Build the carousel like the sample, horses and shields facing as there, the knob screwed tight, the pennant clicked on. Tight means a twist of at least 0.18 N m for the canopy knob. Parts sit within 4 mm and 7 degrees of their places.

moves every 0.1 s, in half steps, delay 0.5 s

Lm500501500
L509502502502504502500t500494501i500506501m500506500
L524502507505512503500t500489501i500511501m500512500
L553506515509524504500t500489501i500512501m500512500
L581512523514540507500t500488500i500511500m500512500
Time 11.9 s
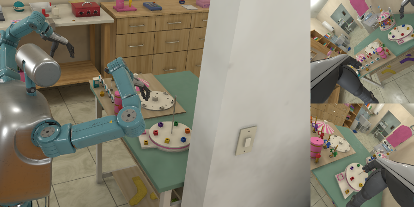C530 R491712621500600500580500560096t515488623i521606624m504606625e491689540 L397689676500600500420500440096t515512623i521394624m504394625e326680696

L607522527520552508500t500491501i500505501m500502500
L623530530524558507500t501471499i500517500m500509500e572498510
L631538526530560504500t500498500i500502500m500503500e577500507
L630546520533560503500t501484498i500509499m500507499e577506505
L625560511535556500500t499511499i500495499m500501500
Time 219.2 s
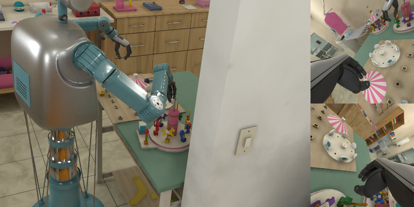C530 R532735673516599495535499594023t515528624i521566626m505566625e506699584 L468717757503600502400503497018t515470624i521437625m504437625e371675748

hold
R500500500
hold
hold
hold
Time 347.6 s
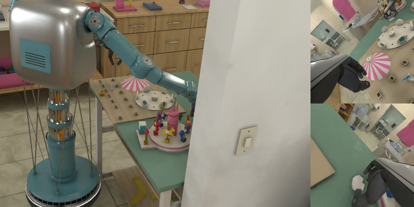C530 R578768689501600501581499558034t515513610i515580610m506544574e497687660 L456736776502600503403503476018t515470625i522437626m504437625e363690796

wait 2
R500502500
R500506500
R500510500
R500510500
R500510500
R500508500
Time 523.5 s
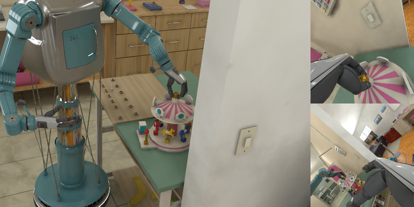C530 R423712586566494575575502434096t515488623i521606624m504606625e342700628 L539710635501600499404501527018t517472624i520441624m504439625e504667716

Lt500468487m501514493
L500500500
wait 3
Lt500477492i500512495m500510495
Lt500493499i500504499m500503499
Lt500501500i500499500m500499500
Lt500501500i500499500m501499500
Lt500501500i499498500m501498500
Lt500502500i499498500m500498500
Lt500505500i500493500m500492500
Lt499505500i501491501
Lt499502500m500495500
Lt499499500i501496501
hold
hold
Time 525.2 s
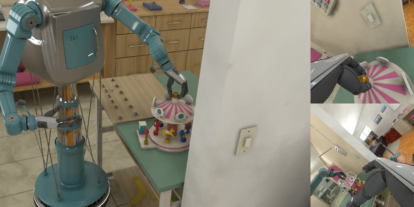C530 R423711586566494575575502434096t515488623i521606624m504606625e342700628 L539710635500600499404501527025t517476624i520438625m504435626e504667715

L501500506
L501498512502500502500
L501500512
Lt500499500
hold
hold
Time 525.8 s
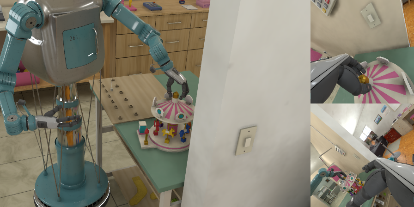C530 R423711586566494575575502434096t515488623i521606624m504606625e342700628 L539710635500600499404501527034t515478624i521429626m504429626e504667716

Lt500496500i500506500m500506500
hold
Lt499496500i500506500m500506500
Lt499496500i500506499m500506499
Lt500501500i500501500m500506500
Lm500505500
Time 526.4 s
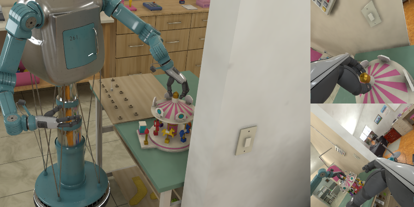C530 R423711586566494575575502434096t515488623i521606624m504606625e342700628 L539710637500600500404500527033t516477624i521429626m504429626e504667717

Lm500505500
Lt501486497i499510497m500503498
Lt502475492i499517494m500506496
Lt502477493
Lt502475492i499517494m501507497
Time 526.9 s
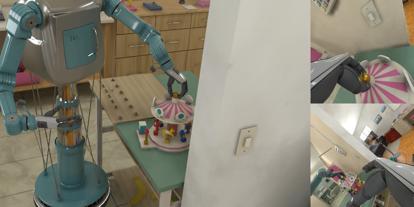C530 R423711586566494575575502434096t515488623i521606624m504606625e342700628 L539710637500600500404500527023t515475624i521435626m504440626e504667717

Li499518494
Lt503475491i499518493
Lt503474491i500519493
Lt503473490
Li499520493m500507497
Lt503469487i498522491m500508496
Lt503466486i498524490m500509496
hold
Lt503474491i500519493m501507497
Lt501491498i500506498m500502499
Lt500501500i500499500m500499500
Lt500501500i499499500m500498500
Lt500501500i500498500m500498500
Lt500502500i500498500m500498500
Lt500505500i500494500m500492500
Lt500505500i500496500m500489500
Lt500503500m500491500
Lt500499500m500496501
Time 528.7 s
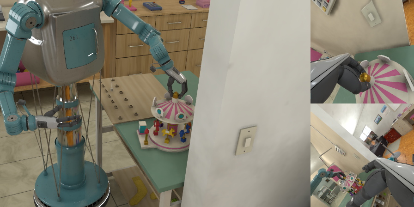C530 R423711586566494575575502434096t515488623i521606624m504606625e342700628 L539710637500600500404500527023t515474624i520434626m504439625e504667717

L500498500t500499500
L500496498
L501494496
Li501500500
L500498500
hold
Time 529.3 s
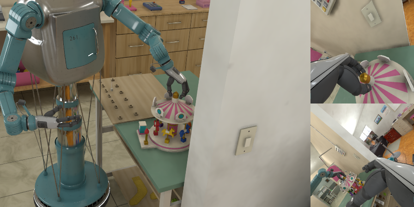C530 R423711586566494575575502434096t515488623i521606624m504606625e342700628 L539710637500600500404500527034t515478624i521429626m504429625e504667717

hold
L500500500
hold
hold
Lt500495500i500506500m500506500
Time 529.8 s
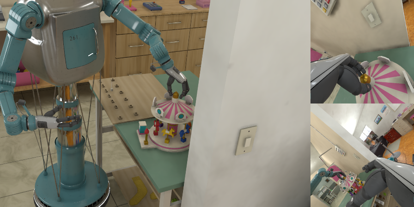C530 R423712586566494575575502434096t515488623i521606624m504606625e342700628 L539709637500600500404500527034t515477624i521429626m504429626e504666716

hold
Lt500495500i500506500m500506500
Lt500501500i500506500m500506500
Lt500501500i500502500m500506500
Lm500506500
Lm500506499
Lt501486497i499511497m501504498
Lt502475492i499518494m501507496
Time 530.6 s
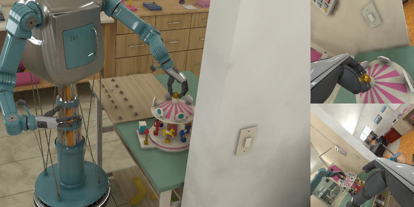C530 R423711586566494575575502434096t515488623i521606624m504606625e342700628 L539709637500600500404500527024t515474625i522435626m504436626e504666716

Lt503469489i499521492m501509495
Lt503474491i499518493m500508496
Lt503475492
Li497518493m500509496
Lt503474491i497519493
hold
Lt504472490i499520492
hold
Lt503475492i499519493m501508497
L500502500500506500500
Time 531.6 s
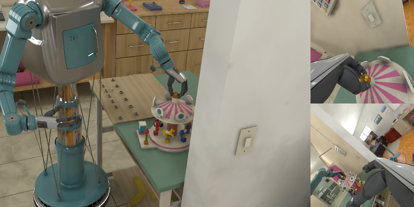C530 R423712586566494575575502434096t515488623i521606624m504606625e342700628 L539709637500600500404500527019t515473624i522438626m503440625e504666716

L500504500500510500500
L500504500500514500500t503474491m501508496
L500502500500514500500t503472490i499521492m501509496
L500502500500514500500t503468488i499523491m501510495
L500502500500514500500t504465485i498525489m501511494
L500502500500514500500t503465485
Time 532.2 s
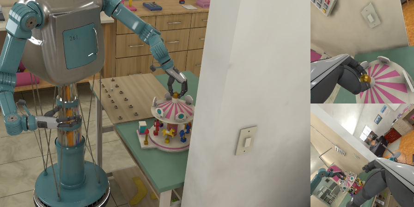C530 R423711586566494575575502434096t515488623i521606624m504606625e342700628 L539709637500600500405500530019t515473624i521438626m503440625e504666717

L500502500500514500500i495522490
L502502500500514500500i490517492m502513494
L504502499500514500500
hold
L504502501
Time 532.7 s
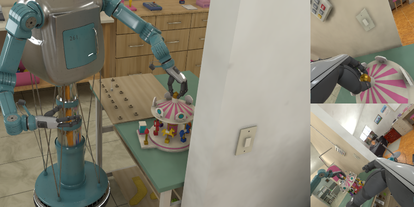C530 R422711586566494575575502434096t515488623i521606624m504606625e342700628 L539710637500600500409500542015t517471624i530444624m503440625e505666720

Lt503467486i494520490m501515493
hold
hold
L504502501500508500500
L504502501500516500500
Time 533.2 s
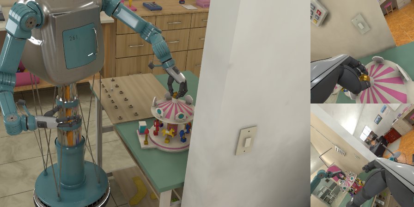C530 R422711586566494575575502434096t515488623i521606624m504606625e342700628 L539709636500600500413500550016t516471624i526442625m504438626e506666721

L504502501500520500500
L502502502500518500500
L502502502500512500500i491520491
hold
hold
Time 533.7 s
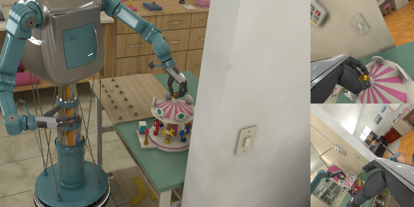C530 R422711586566494575575502434096t515488623i521606624m504606625e342700628 L539710636500600500415500553015t517471624i528444624m503439625e506666722

hold
hold
hold
Lt500467486i494523489m502515492
hold
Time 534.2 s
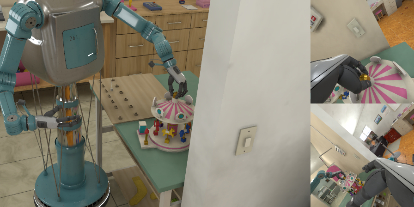C530 R422711586566494575575502434096t515488623i521606624m504606625e342700628 L539710636500600500421500562016t519471624i526441625m503440625e507666724

hold
Lt501467486i499521490
Lt501467486i501519491
hold
hold
Li497519491
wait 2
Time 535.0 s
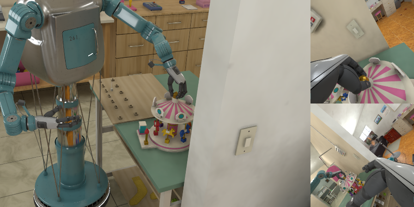C530 R422712586566494575575502434096t515488623i521606624m504606625e342700628 L538710635500600500422500562017t517471624i521441625m504438626e507666724

Lt500468486i501519492
hold
hold
hold
hold
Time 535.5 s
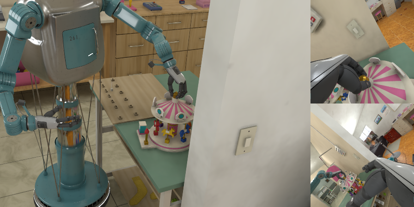C530 R422712586566494575575502434096t515488623i521606624m504606625e342700628 L538710635500600499422500562017t516471624i519441625m504438626e507666724

hold
hold
hold
Lt499469487m501519491
L500500502500500500500
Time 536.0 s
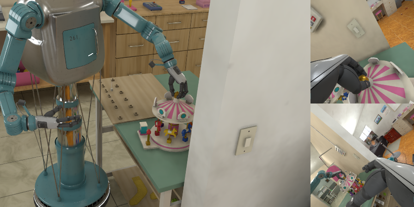C530 R423712586566494575575502434096t515488623i521606624m504606625e342700628 L539710636500600500421501562017t516470623i520441625m504437626e507666724

hold
hold
hold
L500500500
hold
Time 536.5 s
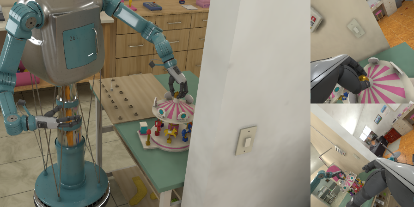C530 R423712586566494575575502434096t515488623i521606624m504606625e342700628 L539710636500600500421501562017t516470623i520441625m504437626e507666724

hold
hold
hold
hold
Lt498469487m501519490
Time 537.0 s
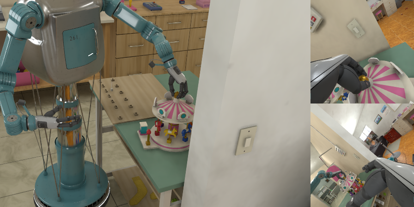C530 R423712586566494575575502434096t515488623i521606624m504606625e342700628 L539710636501600500421501562017t516471624i520441625m504437626e507666724

hold
hold
Lt499483495i500509497m501510496
Lt501500500i500499500m501500500
Lt501501500m501499500
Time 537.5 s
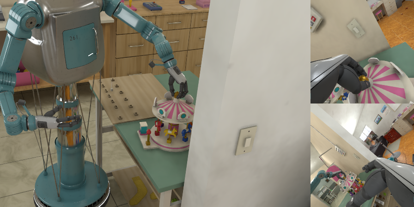C530 R423712586566494575575502434096t515488623i521606624m504606625e342700628 L539710636501600500421501562017t516471624i520442625m504437626e507666723

Lt500501500i500498500m500498500
Lt500501500i500498500m500498500
Lt499502500i500498500m500498500
Lt499507500i500490500m500492499
Lt499506500i500489500m501494499
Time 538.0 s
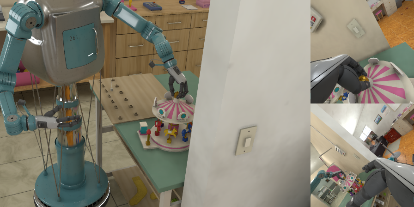C530 R423712586566494575575502434096t515488623i521606624m504606625e342700628 L539710636500600500421501562019t516472624i521441625m503436626e507666723

Lt500503500i500492500
Lm501500500
hold
hold
hold
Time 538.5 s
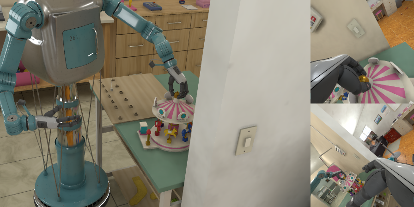C530 R423711586566494575575502434096t515488623i521606624m504606625e342700628 L539710636500600500421501562030t515477624i521434625m503430625e507666723

L498498502500486500500
L499498504500472502500
L499500504500464502500
L500500502500462500500
L500500500502464500500
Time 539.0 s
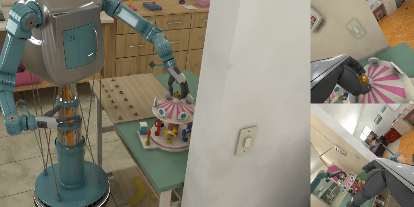C530 R423711586566494575575502434096t515488623i521606624m504606625e342700628 L539710636500600500421501562035t515478624i521428625m504429625e507666723

L500500500502464500500
L500500500500464500500
L500500500500466498500
L500500500500478498500
hold
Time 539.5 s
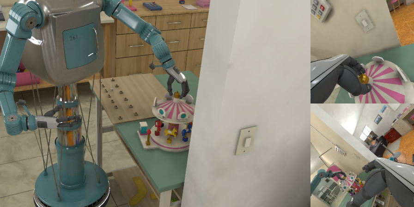C530 R423711586566494575575502434096t515488623i521606624m504606625e342700628 L539709637500600500407500536035t515478624i521428625m504429625e505667718

hold
hold
L504500501502500502500t500499500
L509500502t500491498i500505499m500503499
L507500503t500498500i500501500m500502500
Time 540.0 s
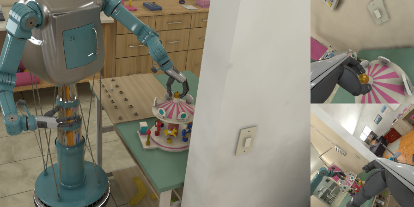C530 R423712586566494575575502434096t515488623i521606624m504606625e342700628 L539709637500600499401500514035t515478624i521428625m504429625e502667713

Lt500493499i500504499m500502499
Lt501483496i500510498m500505499
Lt502474491i500516495m500508497
Lt502480493i500511497m500506498
Lt499506502i500495502m500496502
Lt499508502i500494502m500495502
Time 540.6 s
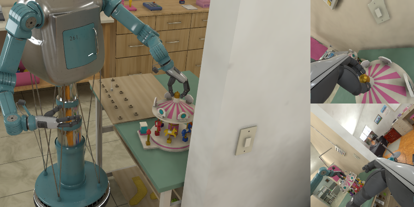C530 R423712586566494575575502434096t515488623i521606624m504606625e342700628 L540709637500600501401500514029t516474623i521431625m504431625e502667713

Lt499508502i500494502m500494502
Li500498501m500498501
Lt500502500i500499500m500499500
Lm500499499
hold
